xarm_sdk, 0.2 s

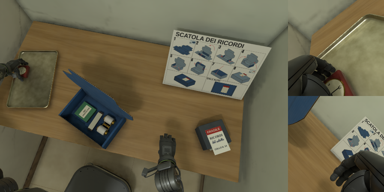R 492 -252 914, 19 7 -98, 92 34 21, 26, tips 12 20 105, 18 58 105, 3 59 105, -11 59 102, -23 61 92. L 540 585 803, 1 -5 -100, -91 -42 1, 81, tips 13 11 103, 17 -90 104, 3 -91 104, -10 -89 101, -23 -87 86. Base. Camera 384 -226 1769, 30 15 -94, 43 -90 -1
right.set_servo_cartesian([492.2, -252.5, 913.7, 168.1, 0.0, 110.1])
right.set_gripper_position(272)
right.move_thumb(12.4, 20.1, 104.7)
right.move_index(18.1, 58.5, 105.3)
right.move_middle(3.5, 58.5, 105.2)
right.move_ring(-10.7, 58.9, 102.1)
right.move_little(-23.0, 60.5, 91.6)
left.set_servo_cartesian([540.5, 584.5, 802.5, 179.3, -2.8, -65.2])
left.set_gripper_position(850)
left.move_thumb(12.9, 11.5, 102.7)
left.move_index(17.5, -90.2, 103.5)
left.move_middle(3.0, -90.5, 104.3)
left.move_ring(-10.3, -89.5, 101.3)
left.move_little(-23.2, -87.2, 86.1)
base.move(0.0, 0.0, 0.0)

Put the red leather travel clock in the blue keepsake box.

right.set_servo_cartesian([492.3, -252.4, 913.7, 168.1, 0.0, 110.1])
right.set_gripper_position(271)
right.move_thumb(12.3, 20.2, 104.7)
right.move_middle(3.5, 59.2, 104.6)
right.move_ring(-10.6, 59.6, 101.6)
right.move_little(-23.0, 60.7, 91.6)
left.set_servo_cartesian([540.5, 584.6, 802.6, 179.2, -2.8, -65.2])
left.set_gripper_position(736)
left.move_thumb(12.9, 1.1, 105.0)
left.move_index(17.5, -80.3, 105.5)
left.move_middle(3.0, -81.6, 105.5)
left.move_ring(-10.4, -81.1, 101.8)
left.move_little(-23.3, -79.9, 90.3)
base.move(0.2, -0.1, 0.0)
